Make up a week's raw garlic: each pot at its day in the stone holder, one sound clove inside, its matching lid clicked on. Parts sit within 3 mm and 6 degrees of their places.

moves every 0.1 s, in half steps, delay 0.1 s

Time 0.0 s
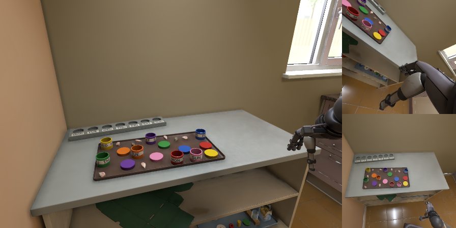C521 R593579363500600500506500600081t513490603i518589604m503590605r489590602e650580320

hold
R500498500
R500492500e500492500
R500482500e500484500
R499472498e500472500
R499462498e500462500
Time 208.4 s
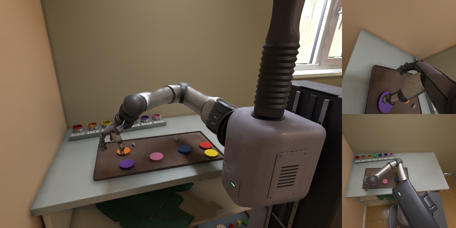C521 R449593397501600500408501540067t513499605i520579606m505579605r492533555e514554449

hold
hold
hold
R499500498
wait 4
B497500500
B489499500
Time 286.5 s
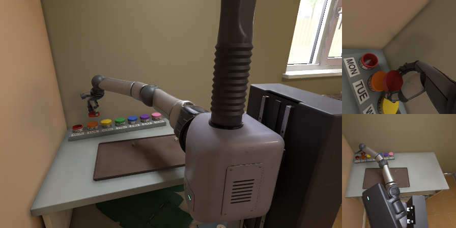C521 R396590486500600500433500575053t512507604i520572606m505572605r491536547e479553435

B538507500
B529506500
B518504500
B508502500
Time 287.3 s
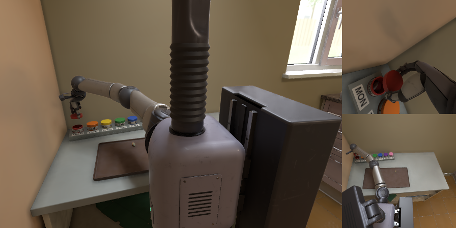C521 R379590480500600500434500575053t512507604i520572606m505572605r491536547e461553428

hold
hold
hold
R499502493
R497508490
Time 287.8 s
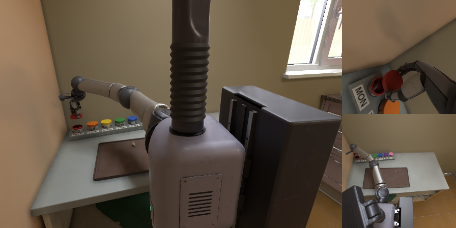C521 R379590480500600500434500575053t514507605i520572606m505572605r491536547e461553428

R497514490
R498516494
R499512496
Rt499512499
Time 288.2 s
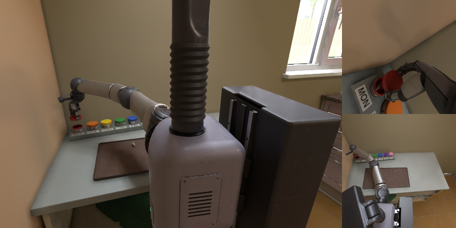C521 R378592479500600500434500575053t514507605i520572606m505572605r491536547e461554428

hold
hold
hold
hold
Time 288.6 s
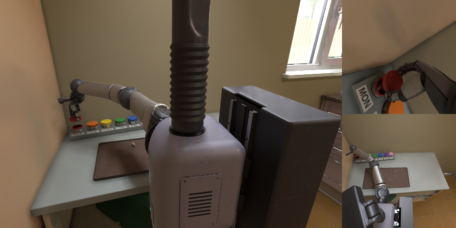C521 R378593479500600500434500575053t513507605i520572606m505572605r491536547e461554428

hold
R503512497499500498500
R505528496
R507544496496500498500
R506546498495500497500
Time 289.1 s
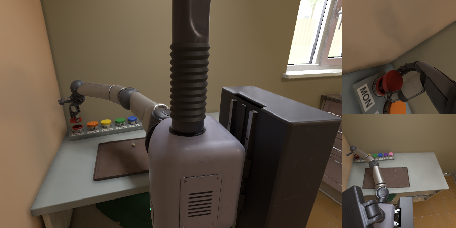C521 R378596479501600499434501575053t513507605i520572606m505572605r491536547e461554428

R503538497
R502526496
R502518496
R503514497
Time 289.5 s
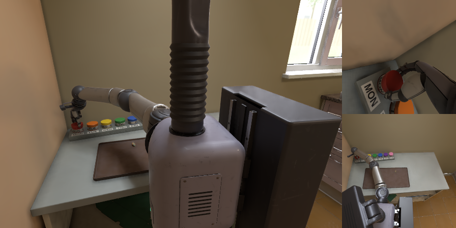C521 R378602478502600497434504575053t513507605i520572606m505572605r491536547e461556428

hold
R502504499
hold
hold
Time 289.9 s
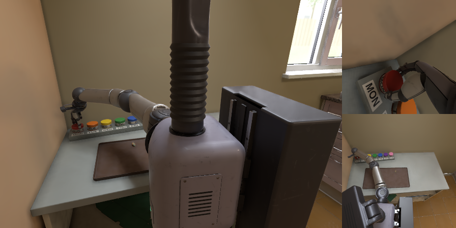C521 R378604478502600497434504575053t513507605i520572606m505572605r491536547e461557428

Rt501509500i500496500m500495500
R500496497t500503500i500499500m500498500
Rt500499500i500501500m500501500
Rt500498500i500502500m500502500
R503488497501500502500t500497500i500504500m500504500
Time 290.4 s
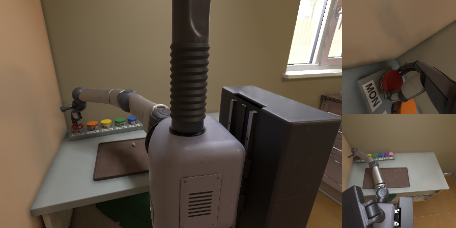C521 R378604478502600497434504575055t513505605i520573606m505573605r491536547e461557428

R503478497503500503500t500496500i500505500m500504500
R503470497505500503500t500496500m500505500r500499503
R502472496505500503500t500497500r500499504
R500478497r500499505
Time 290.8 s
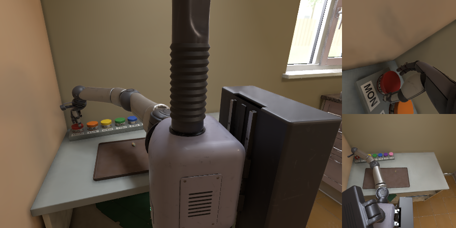C521 R379601478501600499434501575064t513501605i520578606m505577605r491535549e462556429

Rr500499505
R502494499
Rr500499503
hold
hold
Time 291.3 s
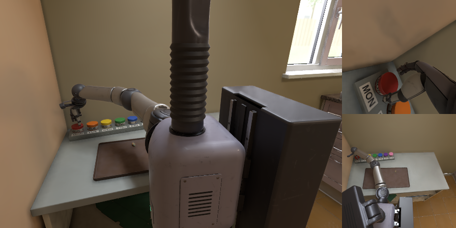C521 R378599478500600500433500575066t513500605i520578606m505579605r491534555e463555429

R500490497t500504500i500497500m500495500
R497484497501500502500
R497484497t500504500i500496500m500495500
Rt500504500i500496500m500495500
Rt500504500m500495500
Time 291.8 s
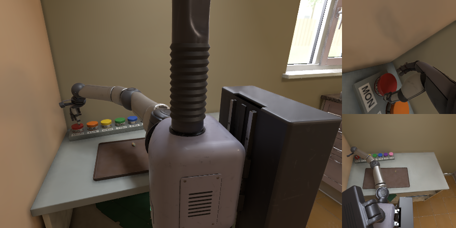C521 R378598478500600500433500575059t513503605i520576606m505575605r491533556e463555429

Rt500504500i500496500m500495500
Rt500504500i500496500m500495500
Rt500504500i500496500m500495500
Rt500504500i500496500m500495500
